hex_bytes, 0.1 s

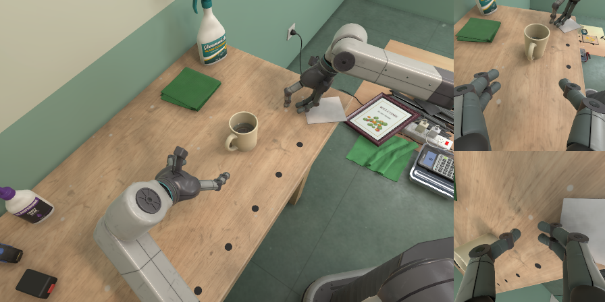R 157 685 589, -46 89 -4, 88 46 7, 28, tips 0 -23 145, 12 22 146, -12 22 147. L -99 595 332, 34 64 69, 89 0 -45, 98, tips 0 58 146, 12 -57 147, -12 -57 147. Camera 726, -6 84 53, 100 7 0

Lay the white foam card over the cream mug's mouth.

7FD801806800800800C758008008008008008008008008007F87FF7F0800800800374800800800800800800800800800
